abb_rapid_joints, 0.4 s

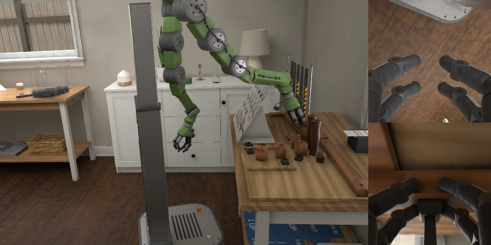R joints -17 37 -5 45 149 66 106, 663 -64 828, 39 -7 -92, 19 98 0, 21, tips 18 -19 146, 18 19 147, -18 20 147, -18 -20 147. L joints 49 -19 9 51 144 67 144, 75 289 606, -36 -2 -93, -88 -33 34, 20, tips 18 18 146, 18 -18 146, -18 -18 146, -18 18 146. Torso joints 839. Base. Camera -189 -1582 1402, 15 94 -31, 98 -17 -5
T_ROB_R: MoveAbsJ [-17.4,36.6,-5.1,45.0,149.0,65.8,105.9], vmax, fine, tool0;
T_ROB_R: g_MoveTo 21.3;
T_ROB_R: Set_thumb [18.5,-18.7,146.4];
T_ROB_R: Set_index [18.4,18.5,146.8];
T_ROB_R: Set_middle [-18.4,19.7,146.6];
T_ROB_R: Set_ring [-18.4,-19.8,146.6];
T_ROB_L: MoveAbsJ [48.7,-19.1,9.4,50.8,143.9,67.3,144.0], vmax, fine, tool0;
T_ROB_L: g_MoveTo 20.4;
T_ROB_L: Set_thumb [18.4,18.2,146.3];
T_ROB_L: Set_index [18.4,-18.1,146.4];
T_ROB_L: Set_middle [-18.4,-18.4,146.5];
T_ROB_L: Set_ring [-18.4,18.4,146.5];
Set_torso [838.9];
Set_base [0.0,0.0,0.0];

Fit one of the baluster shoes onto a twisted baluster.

T_ROB_R: MoveAbsJ [-17.3,36.8,-5.2,44.7,149.1,65.7,105.9], vmax, fine, tool0;
T_ROB_R: g_MoveTo 38.3;
T_ROB_R: Set_thumb [18.5,-26.7,146.4];
T_ROB_R: Set_index [18.4,27.5,146.8];
T_ROB_R: Set_middle [-18.4,-4.3,133.5];
T_ROB_R: Set_ring [-18.4,4.3,133.5];
T_ROB_L: MoveAbsJ [48.7,-19.1,9.5,50.9,143.9,67.3,144.0], vmax, fine, tool0;
T_ROB_L: Set_thumb [18.4,18.4,146.4];
T_ROB_L: Set_index [18.4,-18.4,146.4];
T_ROB_L: Set_middle [-18.4,-18.7,146.6];
T_ROB_L: Set_ring [-18.4,18.6,146.6];
Set_base [0.0,0.1,0.0];
